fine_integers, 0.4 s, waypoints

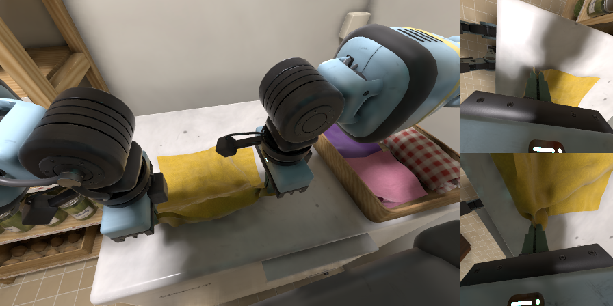R 386 -155 69, 9 -6 -99, 100 -2 9, 2. L 383 79 66, 9 4 -100, 100 -1 9, 2. Base. Camera 211 -21 391, 65 -18 -74, -26 -96 0
38596,-15461,6855,21671,21260,253,234,38331,7924,6568,22010,21877,1352,213,0,0,0

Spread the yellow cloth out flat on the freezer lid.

36747,-15616,3540,22354,22102,44,78,36470,8043,3318,22312,22207,21,0,-1,-16,0
